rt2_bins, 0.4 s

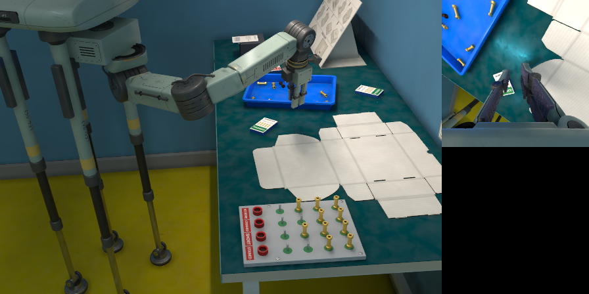R 711 194 122, -13 28 -95, 78 -57 -27, 22. Base. Camera 1121 -1182 839, -38 76 -53, 91 41 -7

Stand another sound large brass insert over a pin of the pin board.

0 102 217 122 84 141 145 208 128 128 128
